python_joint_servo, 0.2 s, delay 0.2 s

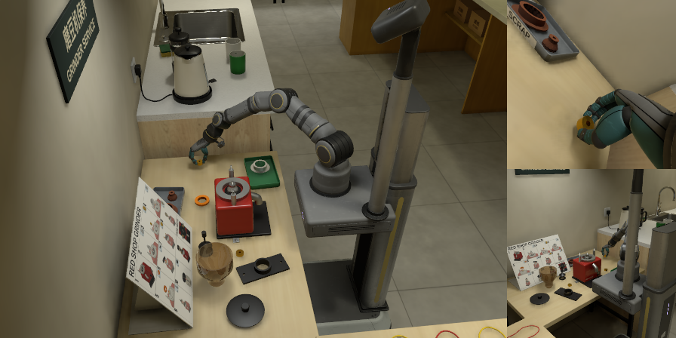R joints 56 65 24 67 14 26 -62, 543 -327 42, 0 0 -100, 100 2 0, 17, tips 13 25 104, 20 55 105, 6 54 105. Torso joints 508. Base. Camera 433 1270 1252, -6 -78 -62, -100 8 -1
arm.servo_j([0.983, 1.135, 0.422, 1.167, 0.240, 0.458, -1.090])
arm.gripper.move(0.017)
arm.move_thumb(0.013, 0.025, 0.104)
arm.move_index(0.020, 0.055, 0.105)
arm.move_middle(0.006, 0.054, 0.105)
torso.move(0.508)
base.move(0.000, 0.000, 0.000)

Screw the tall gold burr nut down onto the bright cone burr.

arm.servo_j([0.778, 0.893, 0.283, 1.152, 0.064, 0.897, -0.969])
arm.gripper.move(0.002)
arm.move_thumb(0.015, 0.044, 0.097)
arm.move_index(0.019, 0.045, 0.102)
arm.move_middle(0.005, 0.045, 0.101)
